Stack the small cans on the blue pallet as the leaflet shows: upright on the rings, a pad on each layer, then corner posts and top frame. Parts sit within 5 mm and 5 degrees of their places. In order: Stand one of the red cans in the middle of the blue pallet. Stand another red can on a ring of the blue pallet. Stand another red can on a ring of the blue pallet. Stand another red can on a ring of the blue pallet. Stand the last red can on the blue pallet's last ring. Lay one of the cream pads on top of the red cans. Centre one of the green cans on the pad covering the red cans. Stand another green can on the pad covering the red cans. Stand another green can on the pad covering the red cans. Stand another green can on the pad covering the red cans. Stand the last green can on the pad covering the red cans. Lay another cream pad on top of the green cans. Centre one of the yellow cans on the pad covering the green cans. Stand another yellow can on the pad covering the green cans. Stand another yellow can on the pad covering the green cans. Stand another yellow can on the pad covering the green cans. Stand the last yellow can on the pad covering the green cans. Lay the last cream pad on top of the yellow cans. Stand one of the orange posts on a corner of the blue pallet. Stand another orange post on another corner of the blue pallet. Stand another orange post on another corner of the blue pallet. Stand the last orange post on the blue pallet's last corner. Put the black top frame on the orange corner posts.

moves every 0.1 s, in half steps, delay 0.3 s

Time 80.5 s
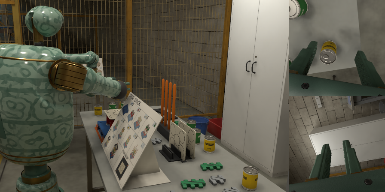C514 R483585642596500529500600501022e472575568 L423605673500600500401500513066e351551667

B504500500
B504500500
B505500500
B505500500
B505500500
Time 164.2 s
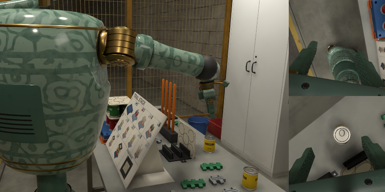C514 R582604559520598499490501401082e554536491 L382533586504598520598500482066e317496544

R499522499
hold
hold
hold
hold
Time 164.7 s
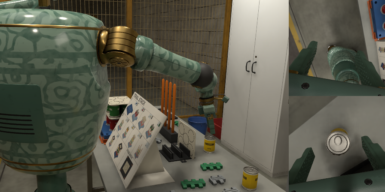C514 R582619558520598499490501401082e551544492 L382534586504598520598500482066e317496544

hold
R500496500
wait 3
R499514499
R499530499
R499540499
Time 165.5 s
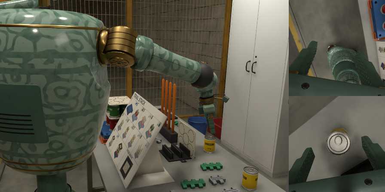C514 R582619558520598499490501401082e551544492 L382534586504598520598500482066e317496544

R497546500 L500500500
R499542499
R500534500501498499500
R500530500
R500528500
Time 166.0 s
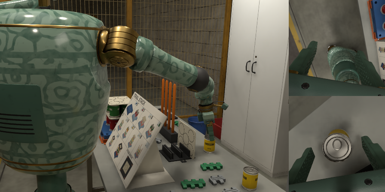C514 R582629558520598499490501401082e548548494 L382534586504598520598500482066e317496544

R500522500
R499514499
R497506500
hold
hold
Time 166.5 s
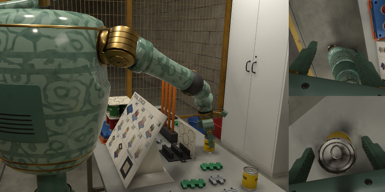C514 R582636558521598500490502400082e544552497 L382534586504598520598500482066e317496544

R501500499500500500460
R501500499500500500460
R500498500500500500460
R499498499500500500488
R499494499
R500478500
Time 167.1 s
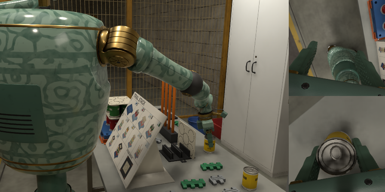C514 R582637558521598500490502400052e544553498 L382534586504598520598500482066e317496544

R500458500
R500432500
R500410500e534452472
R494398500e533448473
R487398501e527454479
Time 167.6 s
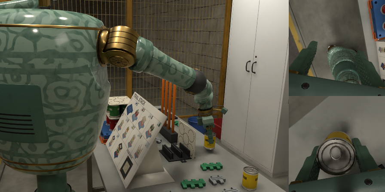C514 R582631558521598500490502400052e546550495 L383534586504598520598500482066e317496544

R474400507
R458404513
R447410519
R440416520
R432420523499494501500
